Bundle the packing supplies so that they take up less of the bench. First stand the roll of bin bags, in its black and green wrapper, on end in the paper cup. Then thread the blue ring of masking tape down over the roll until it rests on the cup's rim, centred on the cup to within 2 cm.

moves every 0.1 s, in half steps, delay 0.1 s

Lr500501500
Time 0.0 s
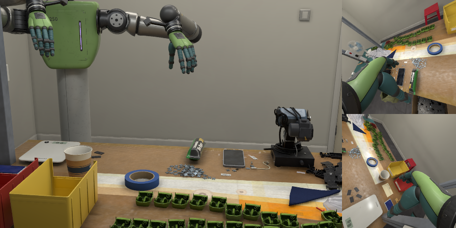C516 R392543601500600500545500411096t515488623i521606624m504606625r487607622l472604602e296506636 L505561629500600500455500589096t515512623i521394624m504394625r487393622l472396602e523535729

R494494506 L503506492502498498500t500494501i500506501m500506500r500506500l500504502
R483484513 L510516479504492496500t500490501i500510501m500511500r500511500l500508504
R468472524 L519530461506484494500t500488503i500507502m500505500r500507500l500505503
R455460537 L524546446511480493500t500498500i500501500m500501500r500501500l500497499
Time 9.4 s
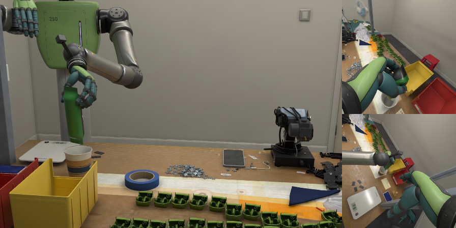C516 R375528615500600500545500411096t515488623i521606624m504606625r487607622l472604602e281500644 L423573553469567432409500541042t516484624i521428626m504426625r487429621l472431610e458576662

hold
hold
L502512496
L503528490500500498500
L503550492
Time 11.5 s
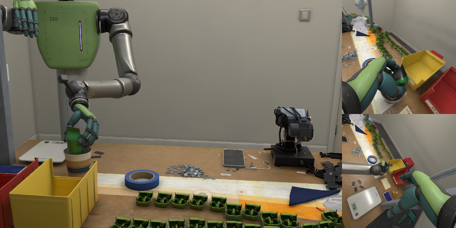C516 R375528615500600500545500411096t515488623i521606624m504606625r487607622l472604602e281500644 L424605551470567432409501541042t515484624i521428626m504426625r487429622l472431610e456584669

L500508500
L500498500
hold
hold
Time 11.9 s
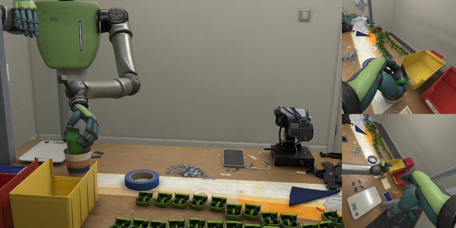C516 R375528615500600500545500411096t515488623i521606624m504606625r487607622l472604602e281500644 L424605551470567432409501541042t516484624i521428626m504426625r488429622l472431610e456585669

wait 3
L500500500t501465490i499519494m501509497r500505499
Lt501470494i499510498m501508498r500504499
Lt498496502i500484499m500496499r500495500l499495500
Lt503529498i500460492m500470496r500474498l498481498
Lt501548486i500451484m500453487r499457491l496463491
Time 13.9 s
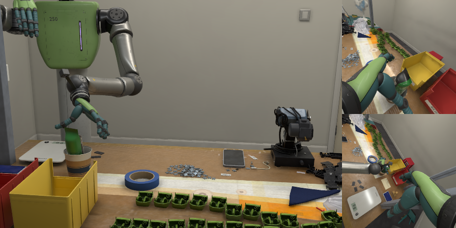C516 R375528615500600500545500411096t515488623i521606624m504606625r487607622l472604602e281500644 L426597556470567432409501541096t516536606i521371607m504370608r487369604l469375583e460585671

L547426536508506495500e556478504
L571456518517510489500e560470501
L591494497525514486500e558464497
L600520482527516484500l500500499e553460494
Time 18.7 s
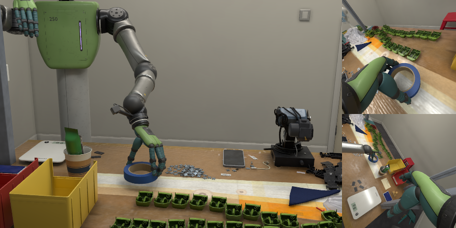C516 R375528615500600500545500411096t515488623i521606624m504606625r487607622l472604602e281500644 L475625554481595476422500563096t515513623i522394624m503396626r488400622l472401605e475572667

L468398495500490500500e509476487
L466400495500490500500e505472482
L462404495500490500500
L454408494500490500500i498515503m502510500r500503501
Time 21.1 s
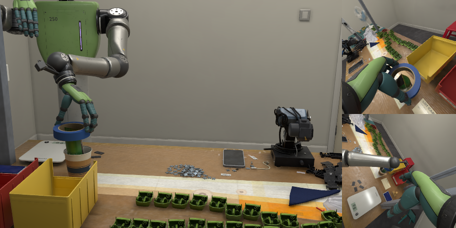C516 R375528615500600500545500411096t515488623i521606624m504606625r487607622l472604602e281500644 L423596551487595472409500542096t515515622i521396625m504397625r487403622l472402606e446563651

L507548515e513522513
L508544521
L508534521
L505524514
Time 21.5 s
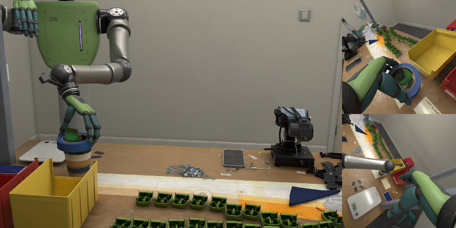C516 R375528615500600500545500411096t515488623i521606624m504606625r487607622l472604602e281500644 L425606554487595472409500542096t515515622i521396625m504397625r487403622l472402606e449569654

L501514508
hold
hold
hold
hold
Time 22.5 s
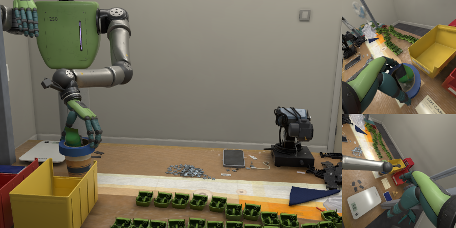C516 R375528615500600500545500411096t515488623i521606624m504606625r487607622l472604602e281500644 L425609555487595472409500542096t515515622i521396625m504397625r487403622l472402606e449570656

L500500500
hold
hold
hold
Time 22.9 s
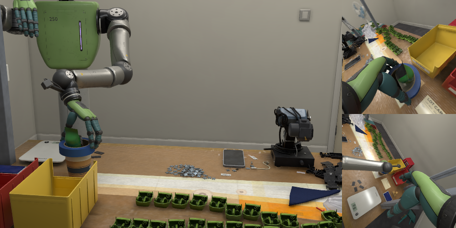C516 R375528615500600500545500411096t515488623i521606624m504606625r487607622l472604602e281500644 L425609555487595472409500542096t515515622i521396625m504397625r487403622l472402606e449570656

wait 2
Lt499479505i498513503
Lt499490503i499506502m501505501
Lt500499500i500499500m500499500r500499500
Lt500501500m500499500l500499500
Lt500501499i500499500m500498500r500498500l500498499
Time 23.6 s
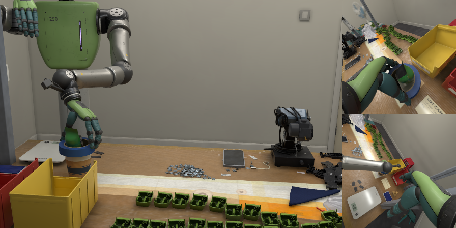C516 R375528615500600500545500411096t515488623i521606624m504606625r487607622l472604602e281500644 L425609555487595472409500542096t515516622i521394624m503396626r487402622l472402606e449570656

Lt500502499i500498500m500498500r500497500l500498499
Lt500503498i500497499m500497499r500496500l500497498
Lt500507496i500488494m500490495r500486496l500490494
Lt500510493i500486491m500488492r500482492l500484490
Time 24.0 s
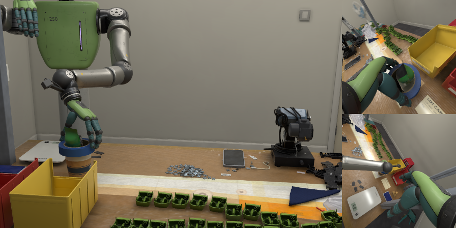C516 R375528615500600500545500411096t515488623i521606624m504606625r487607622l472604602e281500644 L425609555487595472409500542096t515519620i521391623m503393625r487398622l472401605e449570656

Lt499507495i500493495m501488493
Lt500502498i500496496r500491495
Li500498498l500496497
Ll499496496
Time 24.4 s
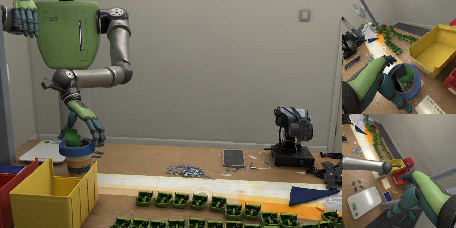C516 R375528615500600500545500411096t515488623i521606624m504606625r487607622l472604602e281500644 L425609555487595472409500542096t515527615i521381616m504380617r487380614l472387596e449570656

L500492502l499496496
L502480504
L505460508
L507444513
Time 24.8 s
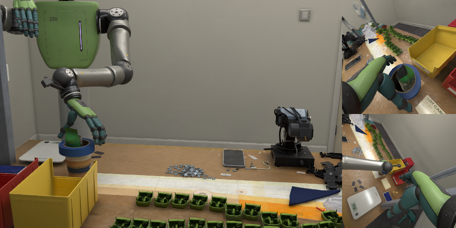C516 R375528615500600500545500411096t515488623i521606624m504606625r487607622l472604602e281500644 L425606556487595472409500542096t515526615i521380615m504379617r487379613l471383592e451570656

L507428515
L507418517
L509420517
L507430515e517476489
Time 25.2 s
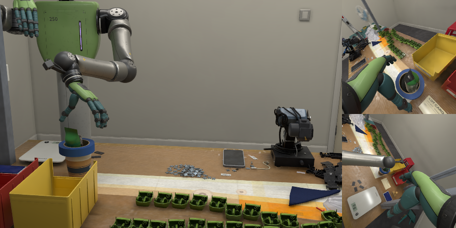C516 R375528615500600500545500411096t515488623i521606624m504606625r487607622l472604602e281500644 L427590559487595471409500542096t515526615i521380615m504379617r487379613l471383592e455567655

L505446510
L503462508
L502478506
hold
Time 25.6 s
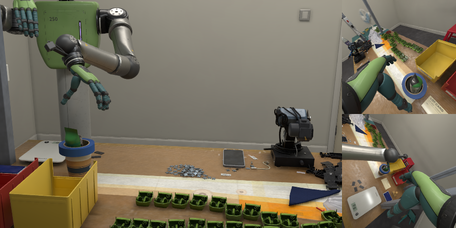C516 R375528615500600500545500411096t515488623i521606624m504606625r487607622l472604602e281500644 L428579562487595472409500542096t515526615i521380615m504379617r487379613l471383592e457564653

hold
hold
hold
hold
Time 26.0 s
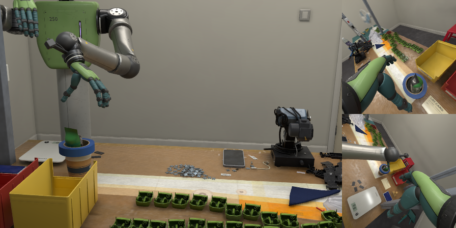C516 R375528615500600500545500411096t515488623i521606624m504606625r487607622l472604602e281500644 L428579562487595472409500542096t515526615i521380615m504379617r487379613l471383592e457564653

hold
hold
hold
hold
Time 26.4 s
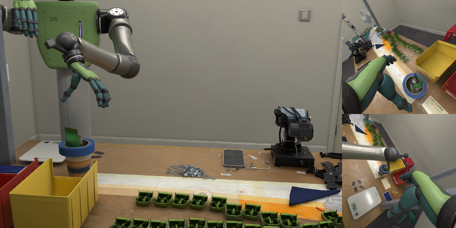C516 R375528615500600500545500411096t515488623i521606624m504606625r487607622l472604602e281500644 L428579562487595472409500542096t515526615i521380615m504379617r487379613l471383592e457564653

hold
hold
hold
hold
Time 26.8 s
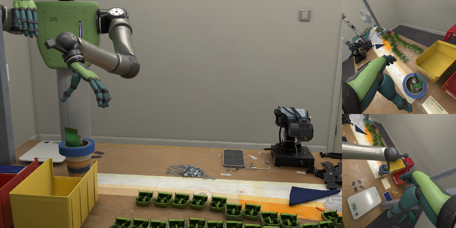C516 R375528615500600500545500411096t515488623i521606624m504606625r487607622l472604602e281500644 L428579562487595472409500542096t515526615i521380615m504379617r487379613l471383592e457564653

done
